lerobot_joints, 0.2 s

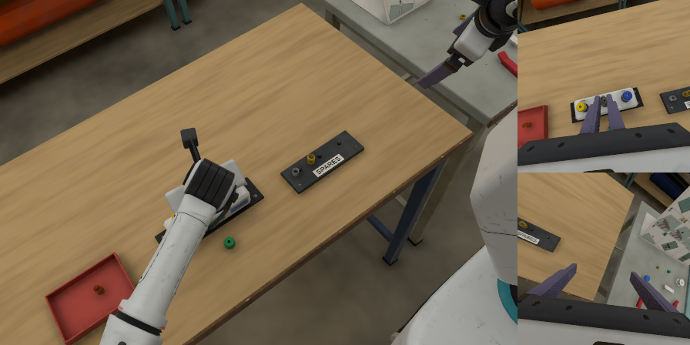R joints 70 70 -40 119 -107 106 22, 465 -388 202, 44 -15 -88, 20 -94 26, 128. L joints 90 44 -84 106 -114 78 56, 577 167 115, 51 -7 -86, -14 -99 0, 15. Torso joints 330. Base. Camera 126 289 860, 47 -27 -84, -61 -79 -9
{"right_j1.pos": 69.9, "right_j2.pos": 70.4, "right_j3.pos": -40.4, "right_j4.pos": 119.2, "right_j5.pos": -107.2, "right_j6.pos": 106.4, "right_j7.pos": 22.3, "right_grip.pos": 100, "left_j1.pos": 89.6, "left_j2.pos": 43.5, "left_j3.pos": -83.5, "left_j4.pos": 105.6, "left_j5.pos": -113.7, "left_j6.pos": 77.8, "left_j7.pos": 55.5, "left_grip.pos": 12, "t1.pos": 330.0, "forward.pos": 0.0, "left.pos": 0.0, "turn_left.pos": 0.0}

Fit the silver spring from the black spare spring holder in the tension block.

{"right_j1.pos": 69.9, "right_j2.pos": 70.4, "right_j3.pos": -40.4, "right_j4.pos": 119.2, "right_j5.pos": -107.3, "right_j6.pos": 106.3, "right_j7.pos": 22.3, "right_grip.pos": 100, "left_j1.pos": 87.9, "left_j2.pos": 43.7, "left_j3.pos": -84.3, "left_j4.pos": 105.8, "left_j5.pos": -115.6, "left_j6.pos": 76.4, "left_j7.pos": 56.2, "left_grip.pos": 0, "t1.pos": 330.0, "forward.pos": 0.0, "left.pos": 0.0, "turn_left.pos": 0.0}
